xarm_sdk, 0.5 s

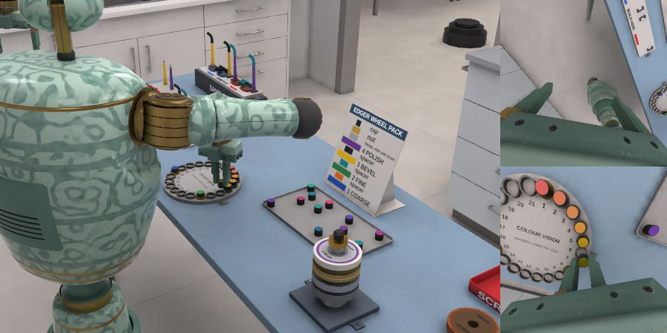R 389 -177 61, 0 0 -100, -1 -100 0, 19. L 394 483 336, 0 0 -100, 23 -97 0, 110. Base. Camera -941 -879 911, 80 37 -47, 42 -91 0
right.set_servo_cartesian([389.5, -177.0, 61.1, 179.8, 0.2, -0.8])
right.set_gripper_position(146)
left.set_servo_cartesian([394.3, 483.4, 336.2, -180.0, 0.1, 13.3])
left.set_gripper_position(850)
base.move(0.0, 0.0, 0.0)

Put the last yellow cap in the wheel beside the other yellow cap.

right.set_servo_cartesian([389.8, -172.9, 53.6, 180.2, 0.1, -1.6])
right.set_gripper_position(3)
left.set_servo_cartesian([394.2, 483.1, 336.3, -180.0, 0.1, 13.3])
base.move(0.0, 0.1, 0.0)
